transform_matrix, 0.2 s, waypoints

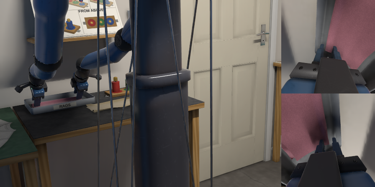R 750 -38 31, 62 0 -78, 78 -1 62, 29. L 753 176 31, 63 -1 -78, -78 1 -63, 30. Base. Camera -940 496 474, 85 -45 -25, -48 -88 -5
right matrix: 0.012 0.784 0.621 0.750 1.000 -0.012 -0.003 -0.038 0.005 0.621 -0.784 0.031; gripper: 0.029
left matrix: -0.016 -0.780 0.626 0.753 -1.000 0.014 -0.008 0.176 -0.003 -0.626 -0.780 0.031; gripper: 0.030
base: 0.000 0.000 0.000

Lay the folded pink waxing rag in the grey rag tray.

right matrix: 0.012 0.790 0.613 0.743 1.000 -0.011 -0.006 -0.040 0.002 0.613 -0.790 0.036; gripper: 0.030
left matrix: -0.014 -0.788 0.616 0.746 -1.000 0.013 -0.007 0.174 -0.003 -0.616 -0.788 0.036
